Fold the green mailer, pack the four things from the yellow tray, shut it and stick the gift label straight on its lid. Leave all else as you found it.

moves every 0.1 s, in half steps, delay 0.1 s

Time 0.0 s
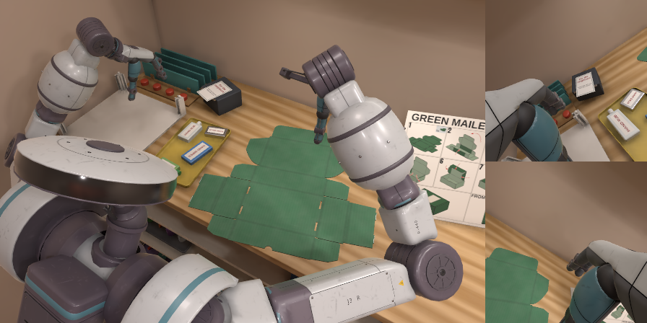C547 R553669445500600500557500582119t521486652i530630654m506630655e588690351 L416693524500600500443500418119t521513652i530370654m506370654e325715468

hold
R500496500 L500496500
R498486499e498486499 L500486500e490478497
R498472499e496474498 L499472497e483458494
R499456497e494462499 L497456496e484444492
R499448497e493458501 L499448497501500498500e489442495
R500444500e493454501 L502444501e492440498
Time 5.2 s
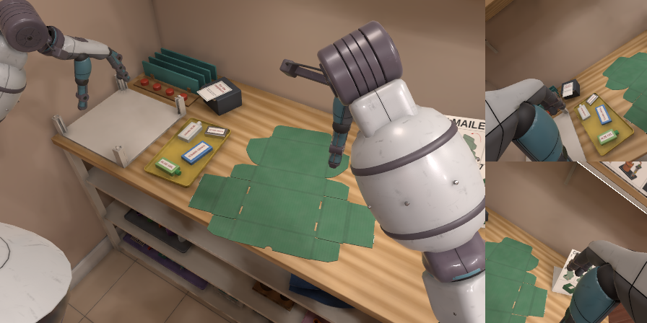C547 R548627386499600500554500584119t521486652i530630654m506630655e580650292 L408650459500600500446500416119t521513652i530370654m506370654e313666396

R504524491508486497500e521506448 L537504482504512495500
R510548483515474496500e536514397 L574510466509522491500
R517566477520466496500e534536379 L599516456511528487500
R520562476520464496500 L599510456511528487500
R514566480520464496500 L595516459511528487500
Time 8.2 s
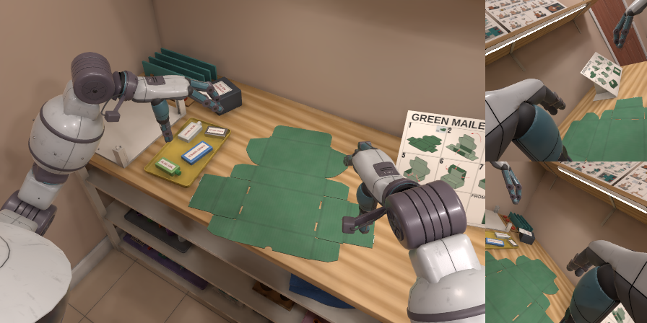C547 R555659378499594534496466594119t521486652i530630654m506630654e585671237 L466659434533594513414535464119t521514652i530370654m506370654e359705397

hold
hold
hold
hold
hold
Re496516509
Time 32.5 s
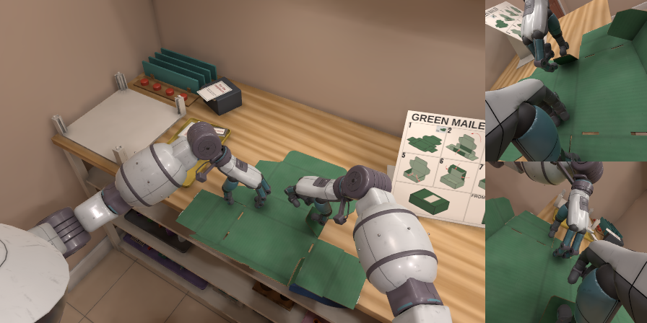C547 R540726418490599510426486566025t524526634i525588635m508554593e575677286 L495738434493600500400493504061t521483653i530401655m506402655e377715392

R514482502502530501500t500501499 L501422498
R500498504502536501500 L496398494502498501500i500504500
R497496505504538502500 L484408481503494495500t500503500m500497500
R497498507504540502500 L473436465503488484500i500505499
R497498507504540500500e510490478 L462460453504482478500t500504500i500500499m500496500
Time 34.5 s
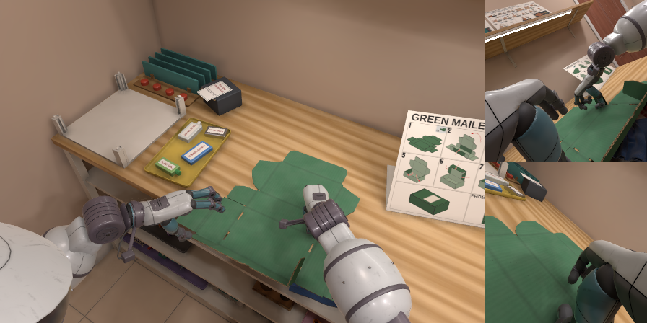C547 R542741423502598521511479597023t524528633i525588635m508554593e573690276 L468713398549584525426555462098t521502653i530383655m506383655e332738336

R502520501
hold
Rt501499502
hold
Rt501498502 Lt500502500i498497500m500510499
Lt500505500i495493500m500534488
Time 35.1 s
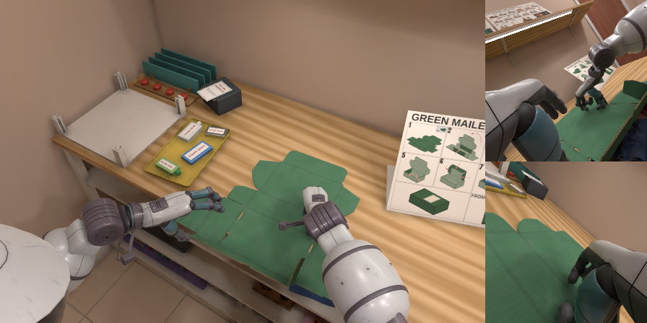C547 R542742423502598520511480597022t524529632i525588635m508554593e573690276 L468713398549584525426555461100t521503653i530382655m506383654e332739336

Rt501498503 Lt500509499i493493499m502556462
Rt501498503 Lt501509499i494493498m503548445
Lm503524456
hold
Rt501497503 Lm500501493
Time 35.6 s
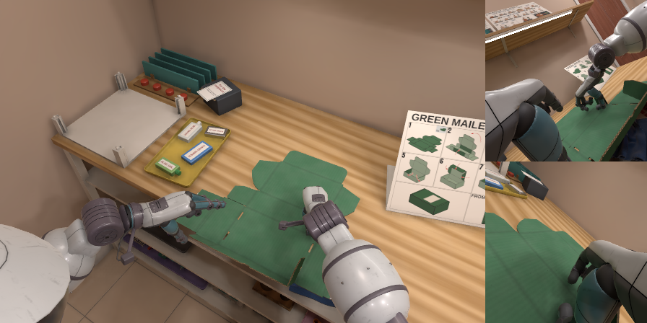C547 R542742423502598520511480597023t524528633i525588635m508554593e573690276 L468713398549584525426555461085t522514652i522371653m509445597e332739336

hold
hold
hold
Rt501497503
hold
hold
hold
hold
Rt502497503
Rt502497504
hold
hold
R500522500
Rt501496503
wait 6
Rt501495502
hold
hold
hold
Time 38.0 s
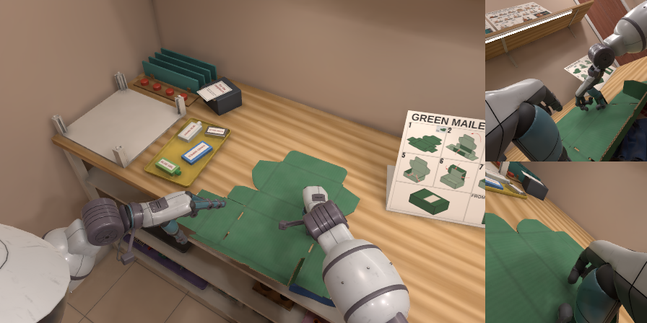C547 R542741423502598520511480597023t524528633i525588635m508554593e573689276 L468713398549584525426555461085t522514652i522371653m508446593e332739336

hold
hold
hold
hold
Rt502496503
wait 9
Rt502495503
hold
hold
Rt502496503
hold
hold
hold
hold
hold
hold
Rt502496502 L502516501t500497501i500502501
L502530501t500495501i500505501
L501538498
L501536498t500497501i499500500
Rt501496502 L501536498t499497500i499498499
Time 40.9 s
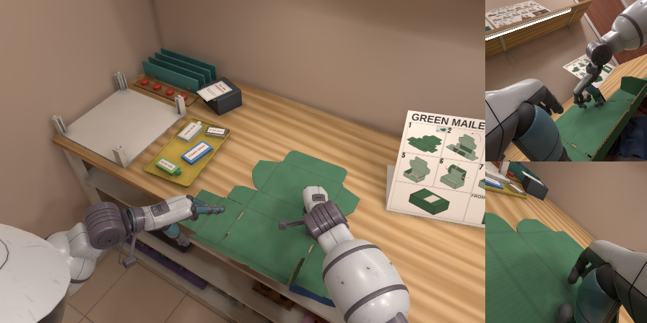C547 R543742423502598520511480597023t524528633i525588635m508554593e573689276 L468719397549584525426555462076t522509653i522379655m508446593e330739332

L500536500t500495501i499500500
L500536500499502502500t500487502i501512503m500500497
L503534504t500499500i501502500m501500500
L508530521t499499499i500500499m500500501
Rt501497502 L515522543i500496498
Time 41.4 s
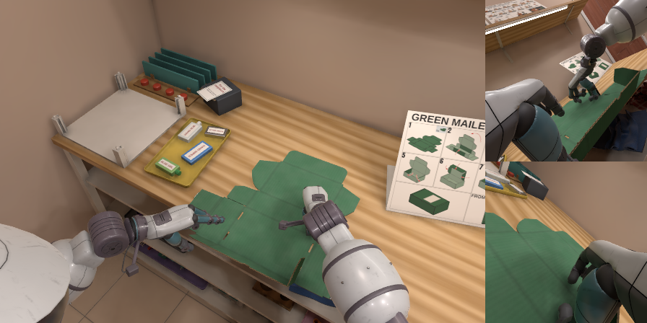C547 R542742423502598520511480597023t524528632i525588635m508554593e573689276 L469728398548584525425554462066t522502654i522385657m509446592e328738330

L525508563500504500500t500500499i500496498
L536498573500510500500i500495498
Rt502497501 L549480564500518500500
L564468542500522500500t500495501m500500499
L575466514500524500500t500486501i500502500m500500497e548478589
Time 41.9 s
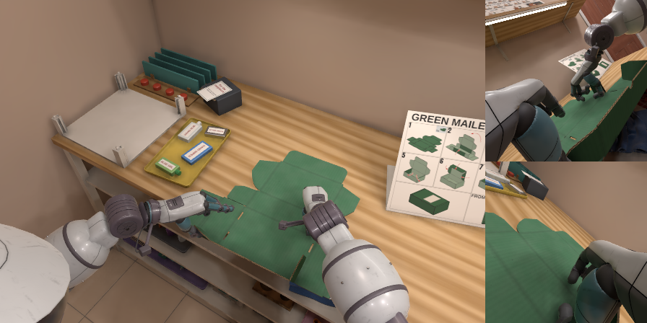C547 R542742423502598520511480597023t524528632i525588635m508554593e573689276 L477726411550584520422554469067t522503653i522386657m508446593e334733352

Rt502498501 L582476490498524499500t500478501i500511501m500501496e558488570
L580490467497524505500t501476500i501515501m500500496e562494556
L573506455497524512500t500511499i499487496m500500503
L560520444495522520500t501522499i499479496
L545532442495522524500t501525498i499480496m500500503
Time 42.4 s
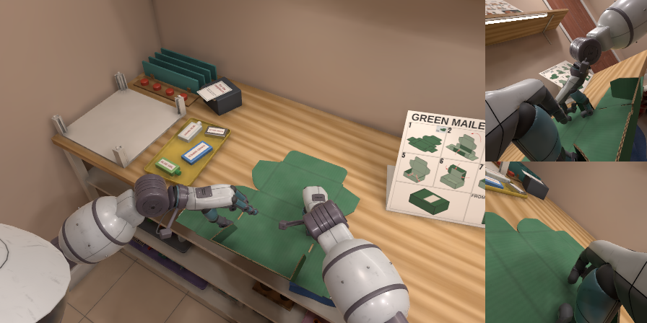C547 R542742423502598519511481597024t524527631i525588635m508554593e573689276 L496723405548587509414549485052t521491654i522392658m508446591e349731367

L529536443498524523500t502515497i500495498m500500501
L517534450498526519500
L507522468497518512500t501504499
Lt503501500
Lt504499501
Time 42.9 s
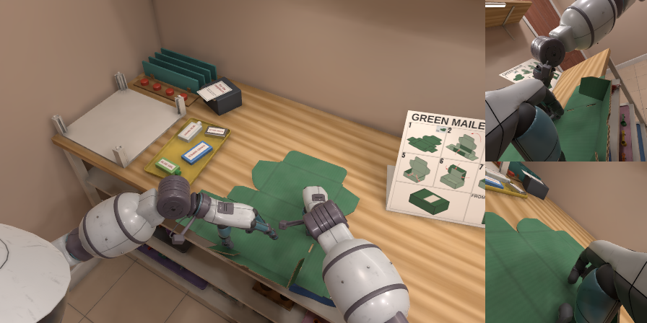C547 R542742423502598519511481597024t524527631i525588635m508554593e573689276 L501730393534594500406534501075t518510651i522382654m508446593e355728373

Rt501498501 Lt505497501
L500502504499496497500t506496501
L494486526499486488500t506495501
L487468551501476480500t503495501i500502500
L474460563501474474500t500495501
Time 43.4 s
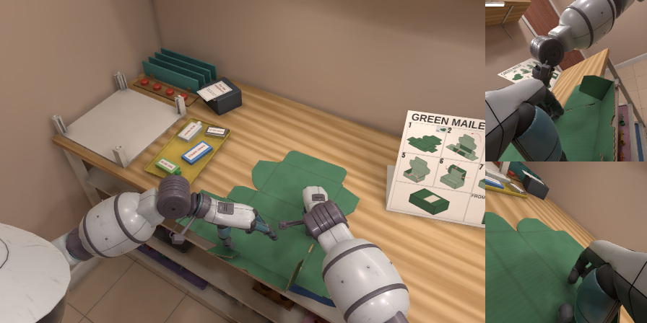C547 R542742423502598519511481598024t524527631i525588635m508554593e573689276 L500728396538593502407538496070t523505653i522382654m508446593e352729371

L466462557503476475500t499495500i500503500
L461462548503480479500t499495501i500504501
L464460538503484484500t499490501i500510501m500500498e469506472
Rt501497501 L471456528503488490500t500481501i501519501m500501496
L478454518502492496500t500501499i500498499m500500501
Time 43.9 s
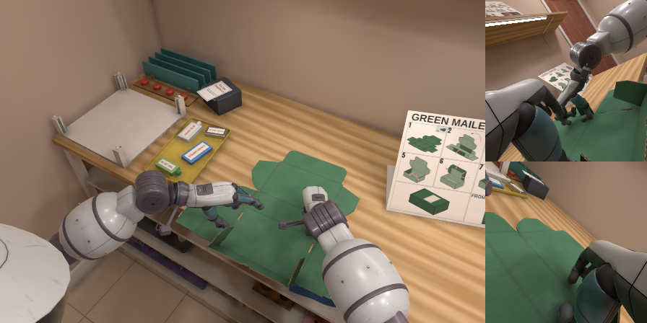C547 R542742423502598519511481598024t524527631i525588635m508554593e573689276 L492717408552585511418553482055t522494654i522392655m508446592e344730365

L480450515501492498500t500504499i500495499
Rt502497502 L480454515500494500500t499503499i499496499m500499502
L483466523501498503500i500503500
L487482532501504507500t500488500i500512500m500500497
L495508544501514512500t500497500i500502500m500500501
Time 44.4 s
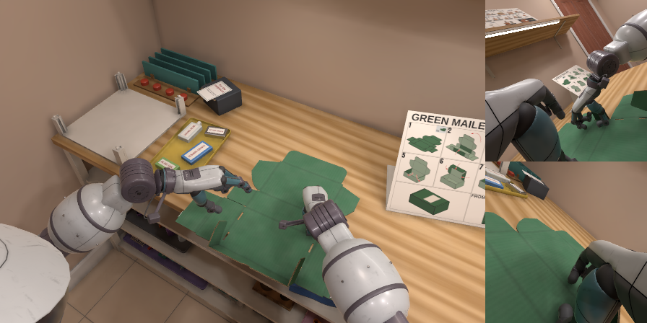C547 R542742423502598519511481597024t524527631i525588635m508554593e573689276 L487706413552584514418554479051t521491653i522394655m508446593e342726370

Rt501496501 L500528555499522515500t501498498i500503495m500500501
L501542563499526520500t500497495i500501496e508452562
L502544565499528520500t500492500i500506500m500500498
L503544563499528520500t500502501i500500498m500500499
Rt501496501 L504544562499526520500t500501497i501502492m500500501
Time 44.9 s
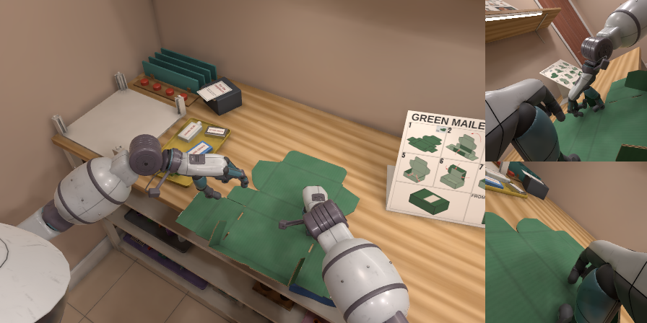C547 R542742423502598519511481598024t524527631i525588635m508554593e573689277 L486716428539592504408539499039t522483652i522402652m508446592e345714385

L504544557499526520500t500500493m500500501
Rt501495502 L505544554500526518500t501496490i501502492
L507544550500524518500t501496490i501504492
L510546545500524518500t502495491i502504493
Rt502494501 L510544545500522518500t501495492i501504495
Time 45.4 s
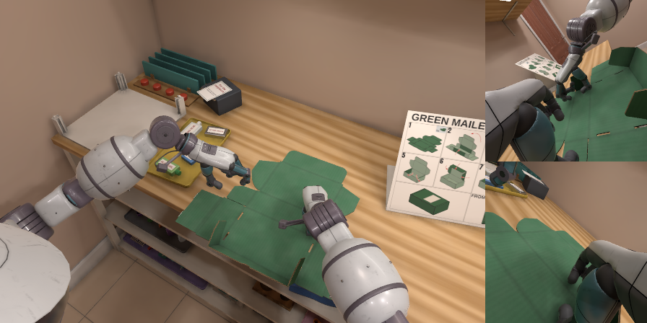C547 R542742423502598519511481598025t524526631i525588635m508554593e573689277 L487726440526597498405526518033t523480640i524406638m508446593e358708394

L510546540500522518500t501496495i501504498
L509554533501518516500t500497498
Rt502493501 L506562525501514512500t500498499
L502560514t500498500
Rt503492501 L500550504t500498499i500504499m500500499
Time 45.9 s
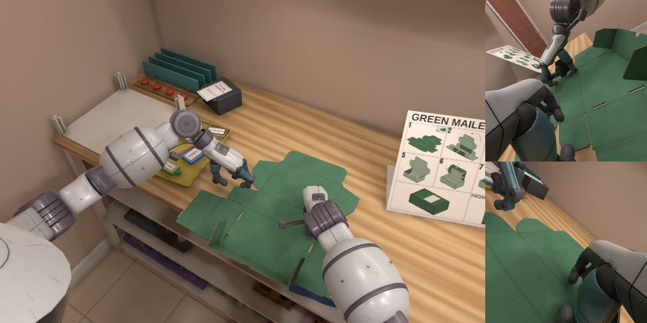C547 R543742423502598519511480597025t524526631i525588635m508554593e573689277 L488741448513599495407514534025t524474633i525411635m508446593e369706398

Rt503492500 L500530500t500499500i500501500m500500501
Li500499500m500500501
Rt503492500
Rt503492501 L502504501
hold
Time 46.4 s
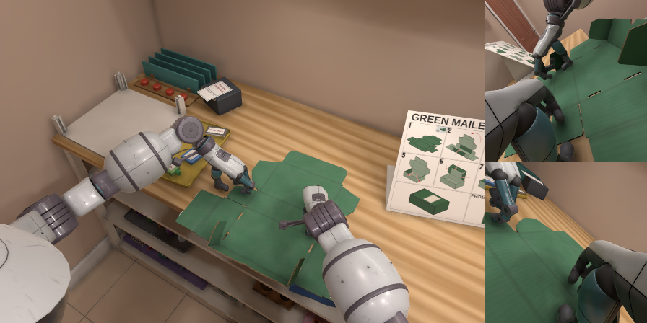C547 R543742423502598520511480597026t525525631i525588635m508554593e573689276 L488745448513599495407514534023t524472633i525411635m508446593e369707398

R496520498t504492501 L509504495
R493520501 L514502489
L518502486
L515502492
Rt505493500 L512500494m500500499
L511498496t501498500
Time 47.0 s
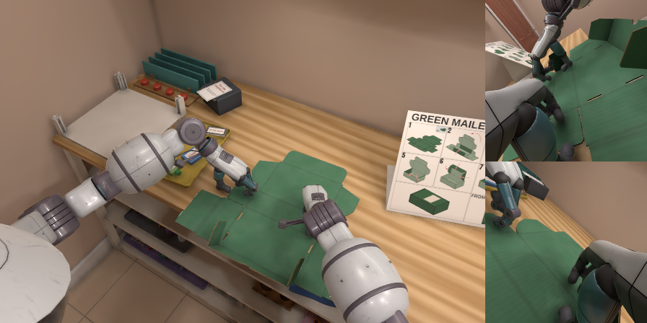C547 R542742424502598520511480597028t524523631i525588635m508554593e573689277 L490744446513599496407513534025t524474634i525411635m508446593e370707397

L509496495
L509490495
L512472494t502496498
L520454492t502495498
L533442482t502494497
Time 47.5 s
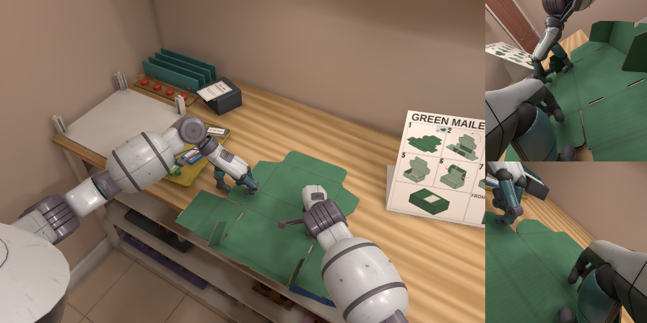C547 R542741424502598519511480597029t524522631i525588635m508554593e573689277 L491740446513599496407514534027t524476635i525411635m508446593e371706399

L546442473t501493497
L561454465
L566470465t499500500
L566494463t499503501
Rt505494501 L564516464
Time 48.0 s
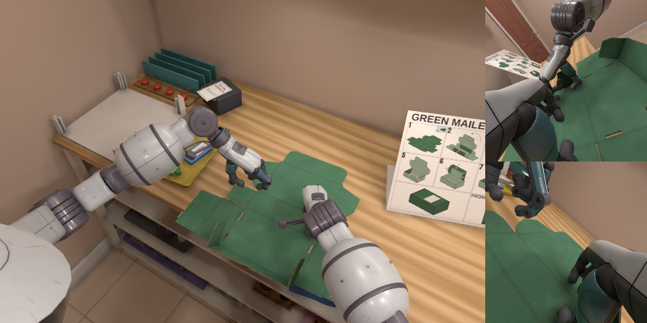C547 R542741424502598519511480597029t525522632i525588635m508554593e573689277 L504729438513599495407514534021t525470632i525411635m508446593e380705400

L555544469
L545560475
L529568485
L516558494
Rt505493500 L507536499
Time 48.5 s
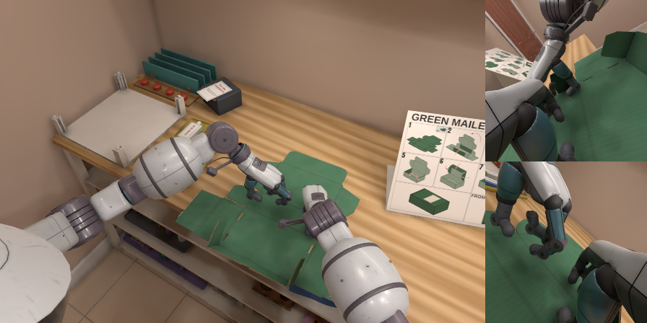C547 R542741424502598519511480597029t525522632i525588635m508554593e573689277 L515741431513599495407514534023t524472633i525411635m508446593e387710396

hold
hold
Rt505494500 L499502502
hold
hold
L491468509e490482515
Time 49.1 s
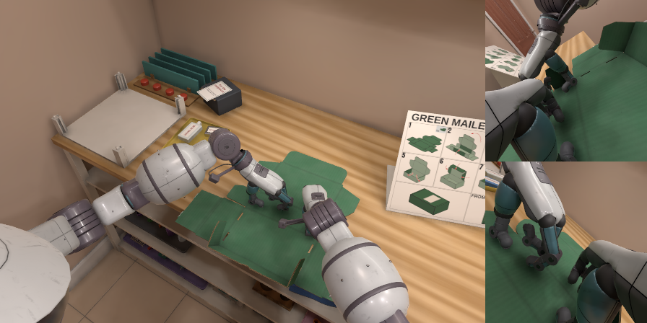C547 R542741424502598519511480597030t525521632i525588635m508554593e573689277 L515743431513599495407514534023t524472633i525411635m508446593e387711395

L476438517
L445446536
L417484549
L400504561
L402508562
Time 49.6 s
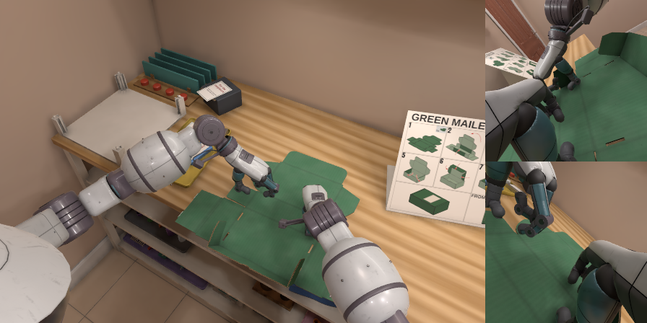C547 R542741424502598519511480597030t525521632i525588635m508554593e573689277 L500735440513599496407514534023t524472633i525411635m508446593e376706399

L420524552
L439540540
L467550522
L489550510
L502534501
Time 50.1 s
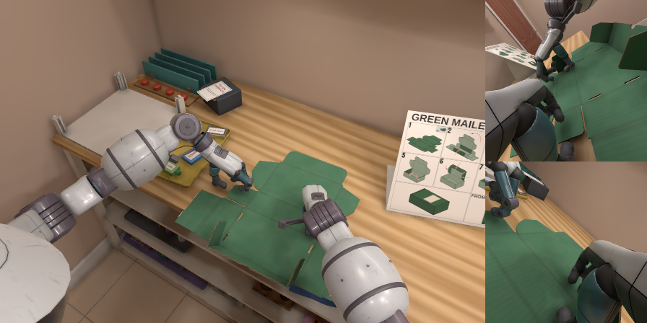C547 R542741424502598519511480597030t525521632i525588635m508554593e573689277 L486744448513599495407514534024t524472633i525411635m508446593e368707397

hold
hold
L512504493
L525502485
L527502484t500500501
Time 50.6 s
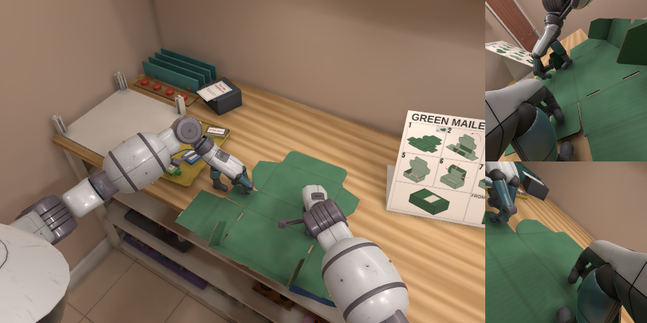C547 R542741424502598519511480597030t525521632i525588635m508554593e573689277 L489745446513599495407514534023t524472633i525411635m508446593e370708397

L519500489
L511500496t500500501
L508498497
L508496497
L509490495
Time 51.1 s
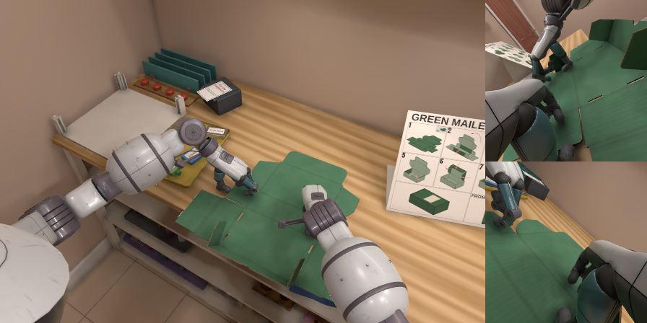C547 R542741424502598519511481598030t525521632i525588635m508554593e573689277 L490744446513599495407514534025t524474634i525411635m508446593e370708397

L512474494t501497499
L518456491
L533444482t501496498
L545442475e524480516
L558454466t502496499
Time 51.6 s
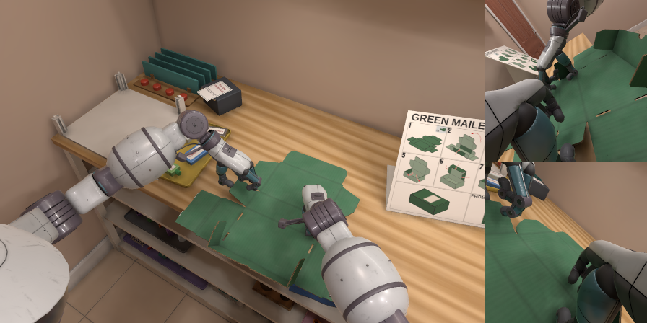C547 R542741424502598519511480597030t525521632i525588635m508554593e573689277 L495732443513599495407514534025t524473633i525411635m508446593e373705400

L567472461t502496499
L570498460
L566516463
L555544469t500499500
L545560475t500500501
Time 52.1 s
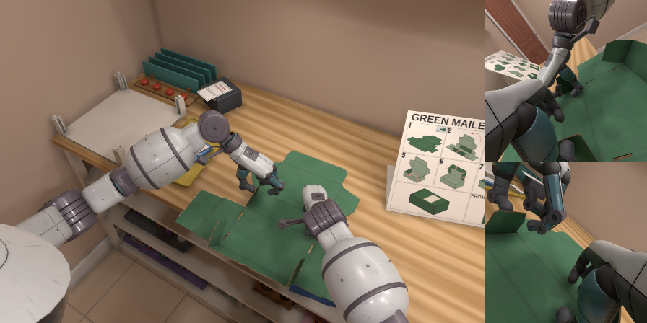C547 R542741424502598519511480597030t525521632i525588635m508554593e573689277 L511732433513599495407514534021t525470632i525411635m508446593e384706399

L529568485t499501501
L518558491
L505538498t499502501
hold
Lt499502502
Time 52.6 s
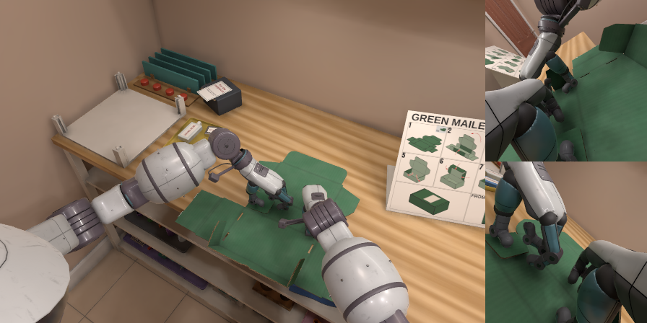C547 R542741424502598520511480597030t525521632i525588635m508554593e573689277 L515743430513599496407514534022t524470632i525411635m508446593e387710396

Lt499503502
L501502503
L492470507
L480432515t500503502
L460414528500502500500
L448430535501502503500t500498499i500501500
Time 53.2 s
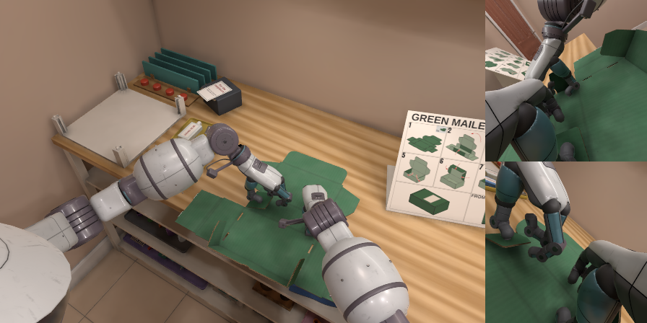C547 R542741424502598519511480597030t525521632i525588635m508554593e573689277 L511732433513599496407513534025t524474635i525411635m508446593e384706399

L455468538505506513500
L468500538508512524500t501494498i501504499m500500498
L479514534510514531500t500497500i500502501m500500501
L483518532511514532500t500500499i500501500m500500501
L488518521t500496499i500504499m500500499
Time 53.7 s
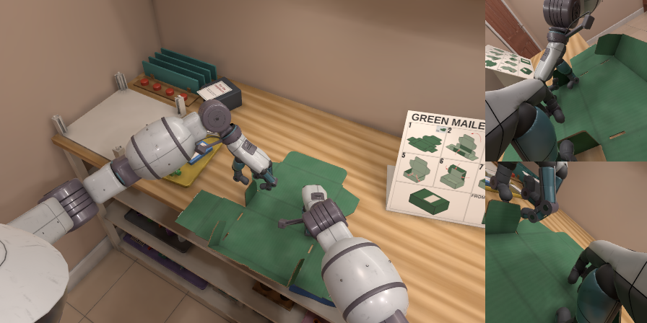C547 R542741424502598519511480597030t526521632i525588635m508554593e573689277 L502729441497600502409496542019t524469633i525414635m508446592e386696405

L495518511503504508500t500499500i500503500m500500501
L497520505501500503500t500497501i500504501m500500501
R496516498 L501516503t500496501i500504501m500500501
R495484496 L502512501t500497500i501505500
R492452494503500499500t502493500i499502500 L502506501t500496500i501505500
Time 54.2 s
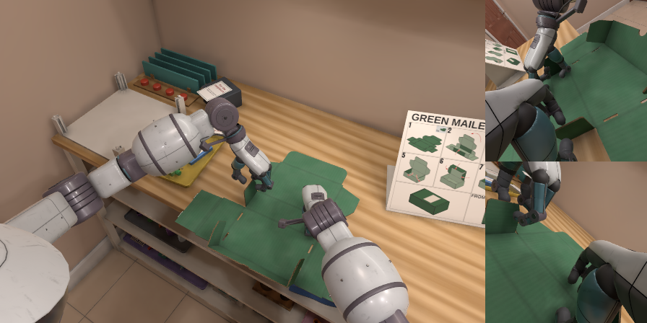C547 R542741423502598519511481598033t529518633i525588635m508554593e573689277 L500733443490599505411489544011t524464633i526420635m508446593e387696405

R486444487501488498500t498501501i500502500 Lt500494500i501505500
R474464475496472498500t496506500i500504500e524460487 Lt500498500i500505500
R468488465495464497500t497507500e523460484 Lt500499500i500505500
R466496464494464499500t497504501i499503501e520464485 Lt500498500i501505500
R464498465494464499500t498501503i499502503 Lt500497500i501505500
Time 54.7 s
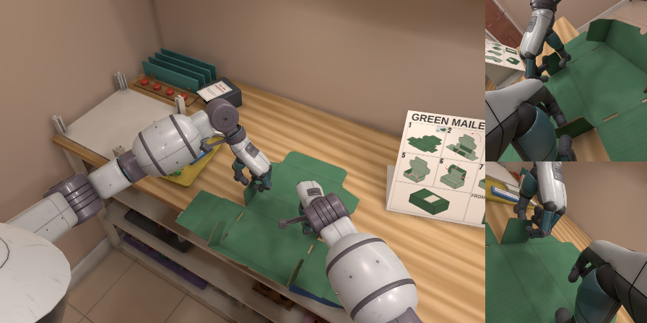C547 R536732418501598518492482598031t525522633i525592635m508554593e578681274 L501733443490599505411489544004t524461634i527427635m508446593e387696405

R464496465492462498500 Lt500496500i501505500
R464496463491462500500t498498504i499502504 Lt500495500i500505500
R465494466491462500500t499499502 Lt500495500
R464498463491462500500t498498504i499503505 Lt500495500i500501500
R464496465492462498500t498499502i500501501 Lt500496497i501505497m500500498
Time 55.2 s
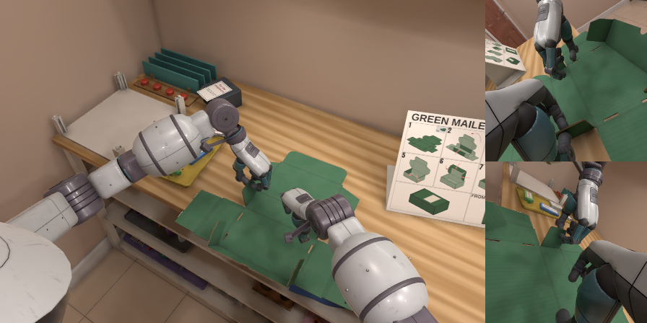C547 R527732409498599512461488591034t523521638i523596640m508554593e580675273 L501733443490599505411489544000t524455634i527433636m508446593e387696405

R464496465492464498500t499497506i499503506 Lt501492494i502510494m500501496
R464498465492464498500t501499501i500500501 Lt502488492i503514491
R464496465491462500500t501496507i499503506e501486512 Lt502489494m500500496
R464496465491462500500t500498503i499501501e501486516 Lt502488495i503513493m500500496
R464494465490462497500t499496506i499504506 Lm500500496
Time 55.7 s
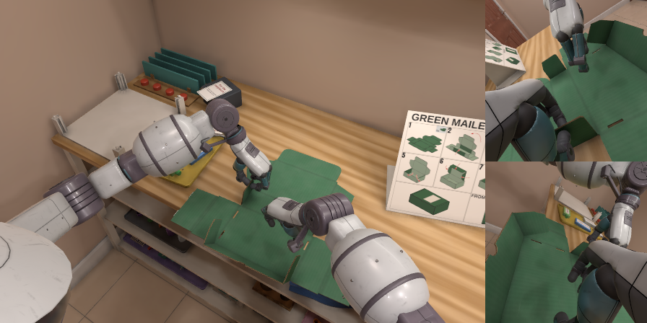C547 R518731400498600506434494575040t522517645i522600647m508554593e581672274 L501733444490599505411489544000t524453632i528435635m509446588e387696405

R465498466490466497500t500497505i500502505 Lm500500496
R477496478494478499500t501497505i500502505 Li503512492m500500496
R491498491497490501500t500499503i500500502
Lm500500496
hold
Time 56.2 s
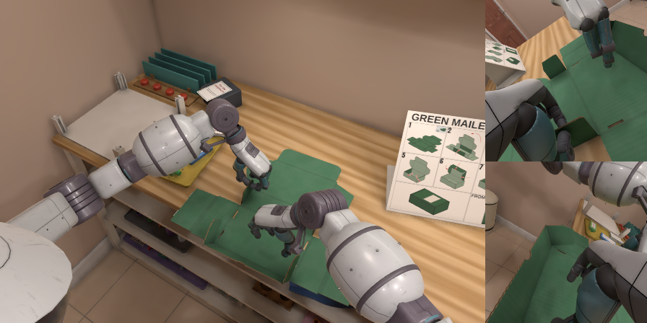C547 R512730394499600502420498560045t522513652i521603653m508554593e581672276 L501733444490599505411489544000t524454633i528435636m509446581e387696405

hold
Rt500499500 Lm500498499
L498500499
R498500499 L499498497
hold
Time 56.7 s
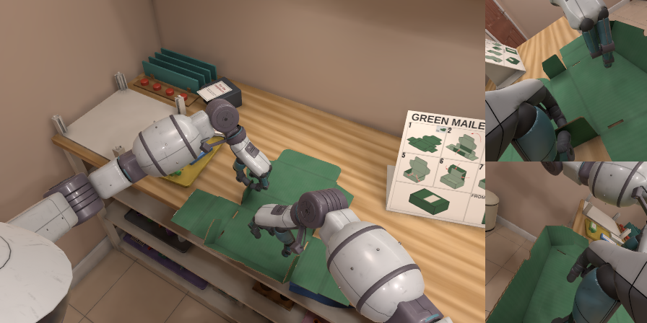C547 R512730394499600501420498561046t522512652i521603653m508554593e580672277 L500733443490599505411489544000t524454633i528435636m509444579e387697405

hold
Rt499500500
hold
Ri500502500m500500501
Rt500494501i502508502m499501514
Rt500485502i505517502m498514539
Rt501478500i506518501m498550555
Rt501483498i506516498m498565543
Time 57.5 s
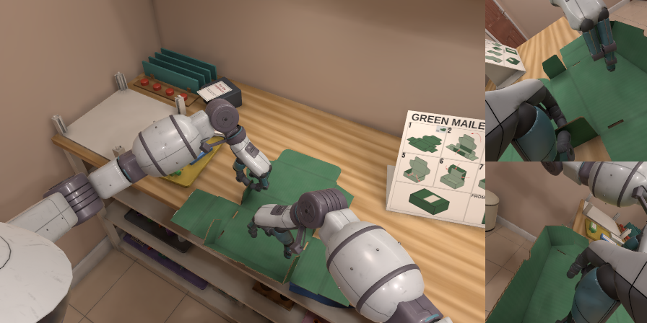C547 R512730394499600501420498561079t521497654i526621655m506571636e580672277 L500733443490599505411489544000t524454633i528435636m509444579e387697405

Rt501489498i504509498m500551518
Rt500495499m500526502
Rm500514500
Rm500509500
hold
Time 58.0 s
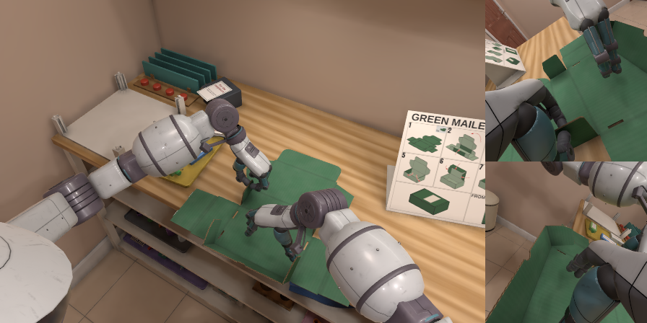C547 R512730394499600501420498561119t522486652i530628654m506629655e580672277 L500733443490599505411489544000t524454633i528435636m509444579e387697405

R499504502t500502500i500499500m500499499
R496510505t500502501i500499500m500498500
R494516508500498500500t500504501i500499500m500497500
R493518510m500497500 Li503513491
R493518510t500504501i500503499m500497500
